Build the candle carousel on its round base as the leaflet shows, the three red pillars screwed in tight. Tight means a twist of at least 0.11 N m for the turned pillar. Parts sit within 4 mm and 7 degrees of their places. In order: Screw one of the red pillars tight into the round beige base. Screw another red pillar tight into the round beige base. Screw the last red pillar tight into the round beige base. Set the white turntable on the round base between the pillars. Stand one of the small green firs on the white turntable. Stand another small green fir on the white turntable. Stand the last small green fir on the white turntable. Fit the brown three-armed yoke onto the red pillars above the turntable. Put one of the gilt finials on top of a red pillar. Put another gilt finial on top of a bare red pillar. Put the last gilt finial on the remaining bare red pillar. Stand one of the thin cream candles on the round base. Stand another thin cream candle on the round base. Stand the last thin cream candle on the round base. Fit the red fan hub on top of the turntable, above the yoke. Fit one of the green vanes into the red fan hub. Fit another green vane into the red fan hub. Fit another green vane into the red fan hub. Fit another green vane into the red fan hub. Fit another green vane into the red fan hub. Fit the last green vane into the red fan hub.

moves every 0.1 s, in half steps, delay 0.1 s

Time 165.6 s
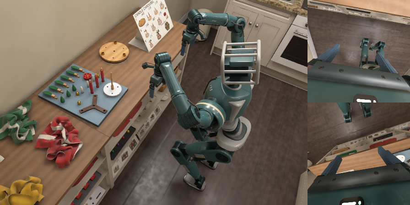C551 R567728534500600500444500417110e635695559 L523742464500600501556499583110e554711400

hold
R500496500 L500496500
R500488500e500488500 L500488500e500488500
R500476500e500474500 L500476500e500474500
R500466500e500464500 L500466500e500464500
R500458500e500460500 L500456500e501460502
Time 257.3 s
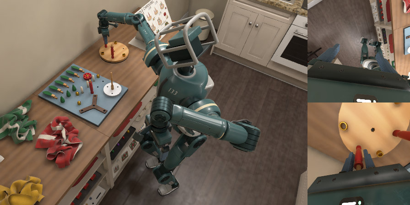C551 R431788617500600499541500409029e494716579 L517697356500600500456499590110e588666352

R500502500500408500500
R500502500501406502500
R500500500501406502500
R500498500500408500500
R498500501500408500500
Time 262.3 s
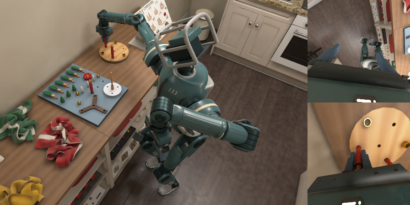C551 R431789617500600500588500453019e493717579 L517697356500600500456499590110e588666352

R500500500500592500500
R500500500502592499500
R500500500502592499500
R500500500502592499500
R500500500502586499500
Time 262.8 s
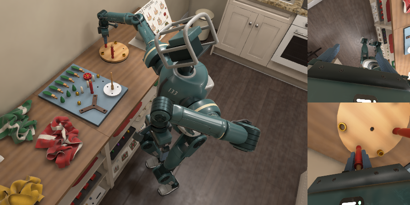C551 R431789617500600499519499402019e493716579 L517697356499600500456499590110e588666352

R500500500500554500500
hold
hold
hold
R500500500500460500510
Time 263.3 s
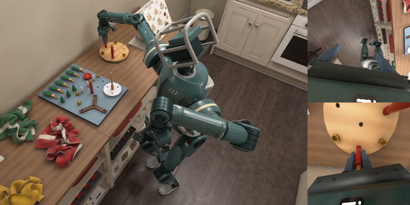C551 R431789617500600499478499402019e493716579 L517697356500600500456499590110e588666352

R500500500500422500500e504506502
R500500500500410500500
R500500500500408500500
R500500500500408500500
R500500500500408500500
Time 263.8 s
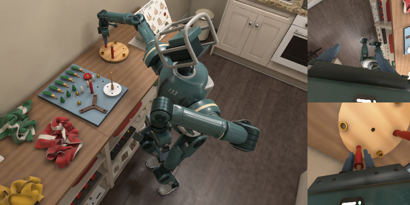C551 R431789617500600500541500409029e494717579 L517697356499600500456499590110e588666352

R500500500500408500500
R500500500500408500500
R500500500500408500500
R500500500500408500500
R500500500500408500500
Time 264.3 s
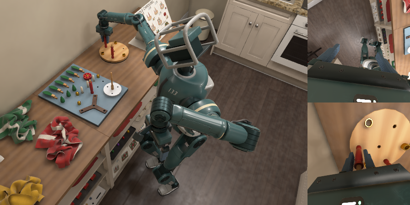C551 R431789617500600500597500474029e493717579 L517697356500600500456499590110e588666352

R500500500498414501500
R500500500498448501500
R500502500500482500500
hold
R500500500
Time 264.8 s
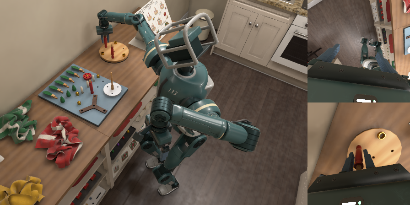C551 R431789617499600499595501532029e493717579 L517697356500600500456499590110e588666352

R500500500500506500471
R500500500500532500500
R500500500500560500500
R500500500500574500500
R500502500500576500500e502506503
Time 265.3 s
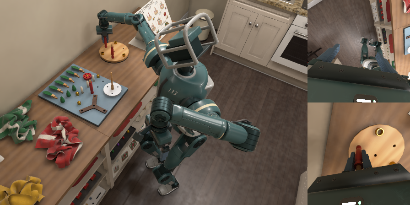C551 R431789617499600499600501509019e493716579 L517697356500600500456499590110e588666352

R500502500500574500500
R500502500500568497500
R500502500500548497500
R500502500500526500500
R500502500500516500500
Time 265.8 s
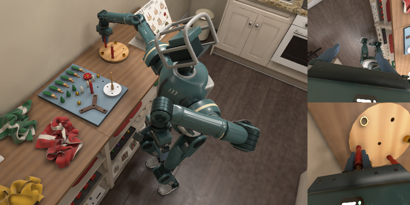C551 R431789617499600499586500448019e493717579 L517697356499600500456499590110e588666352

R500502500499514498500
R500502500499514498500
R500502500500514500500
R500502500500524500500
R500502500499536498500
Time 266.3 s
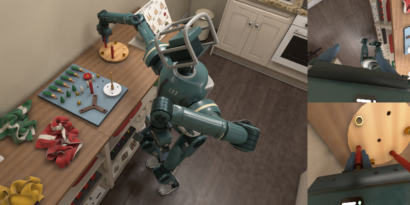C551 R431789617499600499577500436019e494717579 L517697356499600500456499590110e588666352

R500502500499542498500
R500502500500542500500
R500502500499542498500
R500502500499540498500
R500502500499540498500
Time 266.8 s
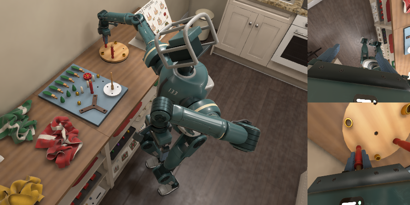C551 R431789617499600499548499412019e493717579 L517697356499600500456499590110e588666352

R500502500499542498500
R500502500499542498500
R500502500499540498500
R500502500499540498500
R500502500499542498500
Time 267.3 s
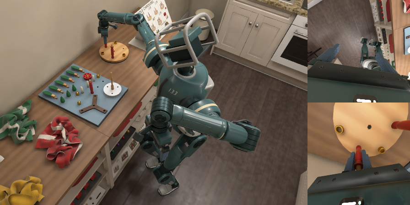C551 R431789617499600499511499401019e493716579 L517697356499600500456499590110e588666352

R500502500499542498500
R500502500499538498500
R500502500499524498500
hold
hold
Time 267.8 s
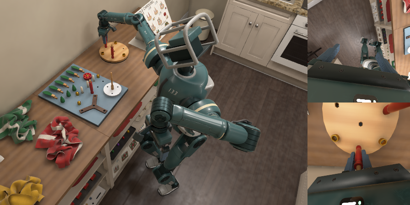C551 R431789617499600499476499403019e493716579 L517697356499600500456499590110e588666352

hold
hold
R500500500500500500500
hold
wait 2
R500502500499454498510
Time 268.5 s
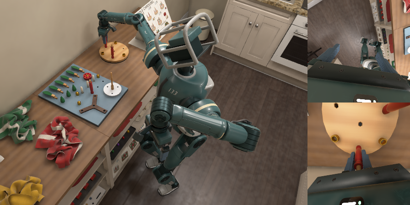C551 R431789617499600499476499403019e493716579 L517697356500600500456499590110e588666352

R500502500499410498500
R500500500500398500500
R502500499500396500500
R500500500500396500500
R500500500501396502500
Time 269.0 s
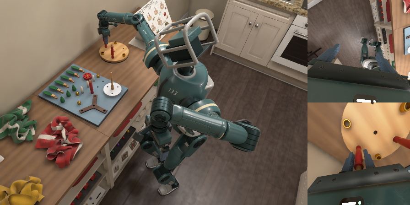C551 R431789617500600499555499417029e493716579 L517697356500600500456499590110e588666352

R500500500501396502500
R500500500500404500500
R500500500500440500500
hold
hold
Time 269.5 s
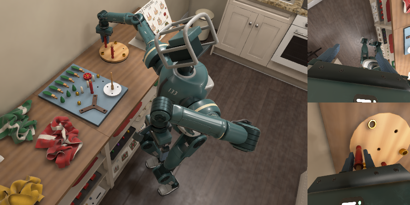C551 R431789617500600500598500478029e493716579 L517697356500600500456499590110e588666352

R500500500500500500500
hold
R500500500500502500471
R500500500500518500500
R500500500500534500500
R500500500500540500500
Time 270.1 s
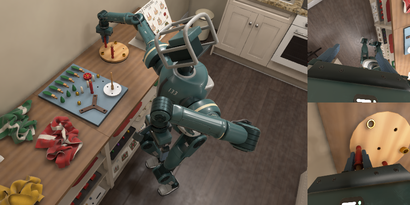C551 R431789617499600500595500469020e493716579 L517697356500600500456499590110e588666352

R500502500500542500500
R500502500500542500500
R500502500500538500500
R500502500500528500500
R500500500500486500500
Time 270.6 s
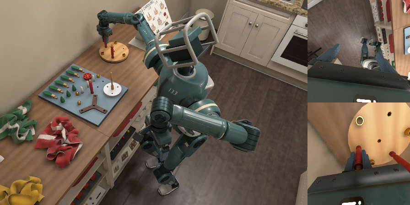C551 R431789617500600500578500437019e493716579 L517697356500600500456499590110e588666352

hold
hold
hold
hold
R500502500500518500500
R500504500500534500500
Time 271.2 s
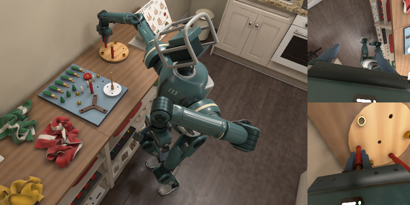C551 R431789617500600500582500442019e493716579 L517697356500600500456499590110e588666352

R500504500500526500500
hold
hold
R500504500500502500500
hold
hold
R500500500500500500500
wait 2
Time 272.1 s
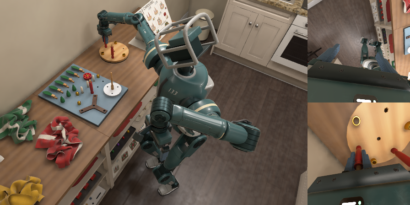C551 R431789617500600500572500431019e493715579 L517697356500600500456499590110e588666352

hold
R500502500500500500521
hold
hold
R500500500500502500500
hold
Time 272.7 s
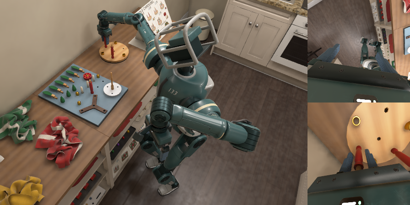C551 R431790617500600500572500431040e493715579 L517697356500600500456499590110e588666352

hold
hold
hold
R500490500
R500468500
R500444500
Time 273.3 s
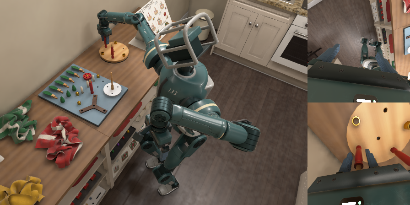C551 R431788617500600500571500430040e493715579 L517697356500600500456499590110e588666352

R500420500
R499412488500492500500
R496424461500474500500
R496446434500456500500
R496474414499446498500
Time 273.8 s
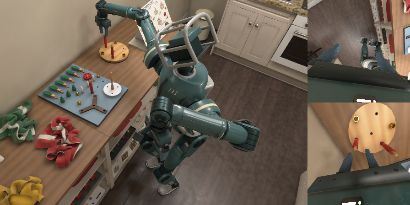C551 R430767612499600500580501440040e498709580 L517697356500600500456499590110e588666352

R494492403499442498500e525488504
R493498399499440498500e517494503
R493498399499440498500e508498501
R494498400497440500500e503500500
R493498399497440500500e494504499
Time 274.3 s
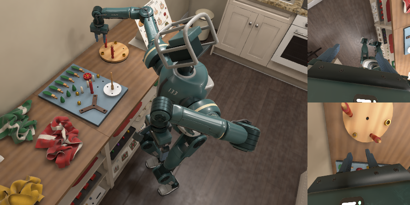C551 R429765585500600500600500493040e504704581 L517697356500600500456499590110e588666352

R493498399500440500500e487514499
R493498399500440500500
R493498399497440500500
R494498400499440498500
R494498400500440500500
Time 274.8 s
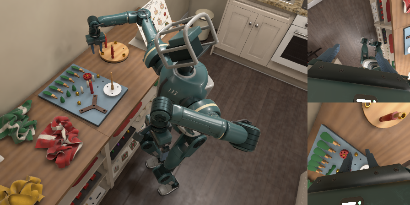C551 R427764557500600500587500549040e499708581 L517697356500600500456499590110e588666352

R494498400499442498500
R494496400499442498500
R491496400498440501500
R491496400498440501500
R493498399500440500500
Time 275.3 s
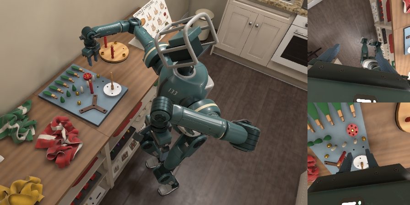C551 R425763529500600500546500589040e485720575 L517697356500600500456499590110e588666352

R493498399500440500500
R494504408500444500500e438538442
R496520426500450500500e458522456
R497530448500462500500e477508475
R500530476499482498500
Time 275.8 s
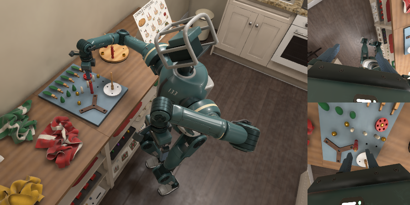C551 R423765504500600501495499600040e468733562 L517697356500600500456499590110e588666352

R499520496
hold
hold
R500500500
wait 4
R503508500
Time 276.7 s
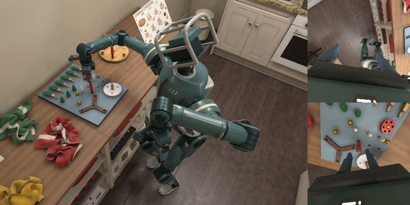C551 R423768503500600500491500600040e467734560 L517697356500600500456499590110e588666352

R503516500
R503530500498498501500
R500544500
R500562500500500500500
R500572500
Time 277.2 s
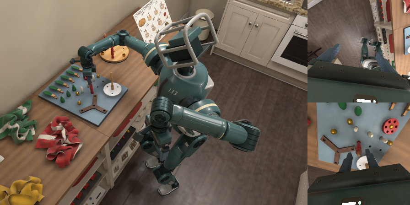C551 R424775503500600500490500600040e469735562 L517697356500600500456499590110e588666352

R500560500
R500538500
R502518499
hold
hold
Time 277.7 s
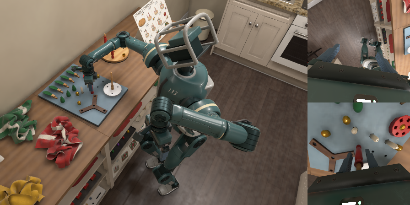C551 R424788503500600500490500600040e470737562 L517697356500600500456499590110e588666352

hold
R498498501500500500460
hold
R500500500
hold
hold
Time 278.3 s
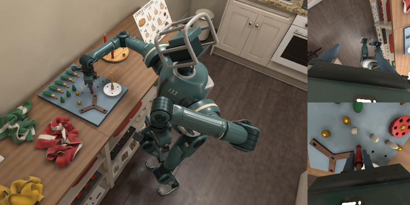C551 R424788503500600500490500600020e470737562 L517697356500600500456499590110e588666352

hold
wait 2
R500484500
R501466502500498500500
R505442514500484500500
R511428532500466500500
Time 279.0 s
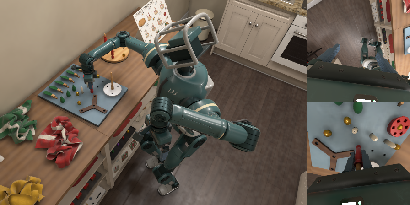C551 R424785503500600500490500599019e470736562 L517697356500600500456499590110e588666352

R521432559500456500500
R529448580502452499500
R533464592500452497500
R534474597499450498500
R535478598500450500500
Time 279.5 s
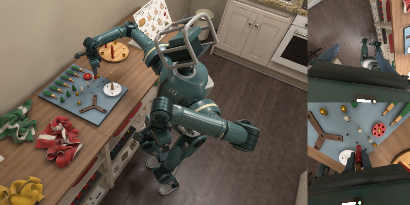C551 R430769521500600500452500588019e482723574 L517697356500600500456499590110e588666352

R536480600500450500500
R536480600500450500500
R535480598500450500500e581452513
R535480598500450500500e576470509
R533480600500450500500e572472504
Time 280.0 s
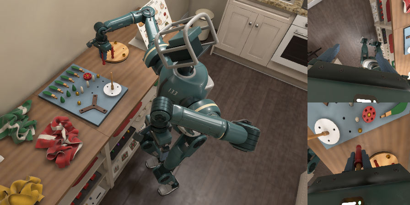C551 R440763548499600500417499555019e508704582 L517697356500600501456499590110e588666352

R535482598500450500500e564478500
R535480598502450499500e557488500
R535480598502450499500e549494499
R533482600500450500500e542500499
R535480598500448500500
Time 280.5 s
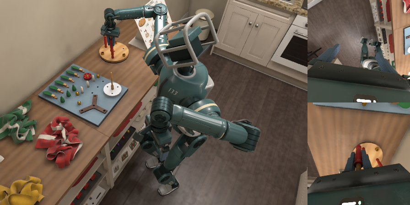C551 R449758576499600499401499511019e525699582 L517697356500600500456499590110e588666352

R536480600500448500500
R536486600502450499500
R535496598502450499500
R532522591500450500500
R526550580500452500500
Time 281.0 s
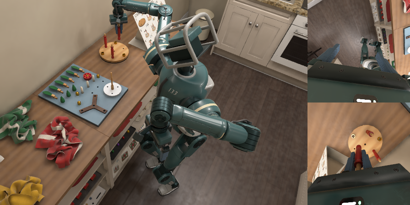C551 R459754603499600499407499464019e532701582 L517697356500600501456499590110e588666352

R518578556503468500500
R510596530503486500500e498532507
R504598512500494500500e495534506
R500586503e489528505
R500560500
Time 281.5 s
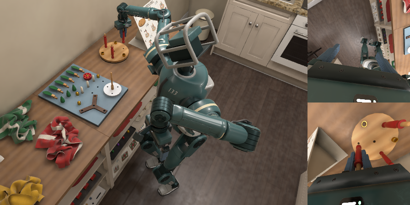C551 R464775617500600498419499442019e531709584 L517697356499600501456499590110e588666352

R500532497
R502512499
hold
hold
hold
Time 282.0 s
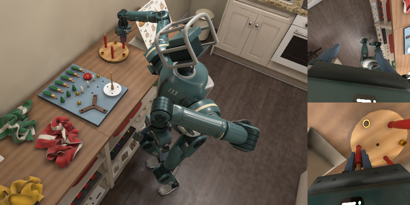C551 R464784617499600498419499442019e530711584 L517697356500600500456499590110e588666352

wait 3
R498500501503500500500
R496502501
R496506501503500500500
R498510501
R500510500
